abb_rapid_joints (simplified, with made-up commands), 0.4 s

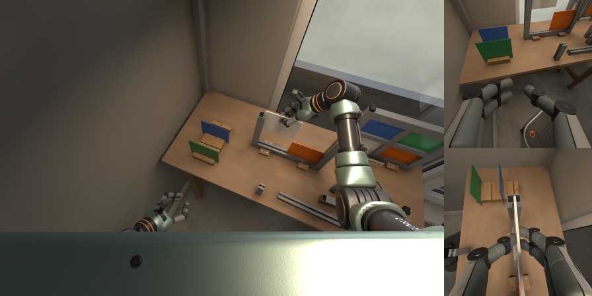R joints 22 15 80 42 -86 25, 596 -239 1058, 28 45 -85, 89 -45 6, 0, tips 0 -8 144, 12 7 146, -12 7 146. L joints -47 3 118 51 -35 20, 297 142 975, 64 -45 -62, -62 -78 -7, 18, tips 0 18 145, 12 -17 146, -12 -17 146. Torso joints 940. Base. Head 0 61. Camera 118 -1 1684, 48 0 -87, 0 -100 0
T_ROB_R: MoveAbsJ [22.4,15.1,80.3,41.7,-86.2,25.2], v10, fine, tool0;
T_ROB_R: g_MoveTo 0.0;
T_ROB_R: Set_thumb [0.0,-8.1,144.4];
T_ROB_R: Set_index [11.5,6.7,146.3];
T_ROB_R: Set_middle [-11.5,6.7,146.2];
T_ROB_L: MoveAbsJ [-47.0,3.0,118.4,51.1,-35.2,19.5], v10, fine, tool0;
T_ROB_L: g_MoveTo 17.9;
T_ROB_L: Set_thumb [0.0,18.2,145.1];
T_ROB_L: Set_index [11.5,-16.8,146.1];
T_ROB_L: Set_middle [-11.5,-16.9,146.2];
Set_torso [940.3];
Set_base [0.0,0.0,0.0];
Set_head [-0.1,60.9];

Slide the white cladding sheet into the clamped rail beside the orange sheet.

T_ROB_R: MoveAbsJ [21.5,13.2,70.0,40.8,-77.3,18.3], v200, fine, tool0;
T_ROB_R: Set_thumb [0.0,14.9,131.4];
T_ROB_R: Set_index [11.5,-13.2,136.2];
T_ROB_R: Set_middle [-11.5,-11.7,136.8];
T_ROB_L: Set_thumb [0.0,18.3,145.1];
T_ROB_L: Set_index [11.5,-16.9,146.1];
T_ROB_L: Set_middle [-11.5,-17.0,146.1];
Set_base [-0.1,-0.2,0.0];
